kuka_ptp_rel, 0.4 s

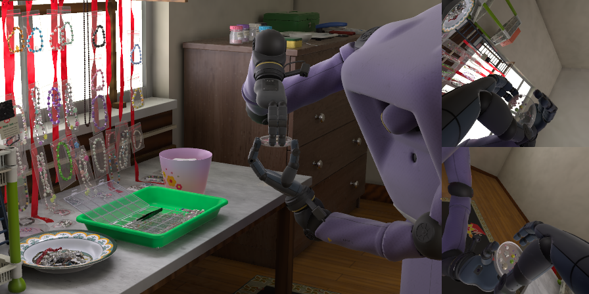R joints 83 25 -45 122 70 -91 6, 537 -48 720, 0 2 -100, 32 95 2, 81, tips 16 -8 105, 26 89 107, 7 89 107. L joints 48 0 -69 76 47 71 130, 538 -47 697, 0 0 100, -94 34 0, 60, tips 17 -3 106, 26 -78 107, 7 -78 107. Torso joints 19. Camera 1070 1348 1043, -28 -93 -23, -96 28 2

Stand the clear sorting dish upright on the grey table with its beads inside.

R: PTP_REL {A1 -0.63, A2 0.12, A3 -0.19, A4 -0.07, A5 -0.45, A6 0.53, A7 -0.17}
R: GRIP(81.2)
L: GRIP(45.3)
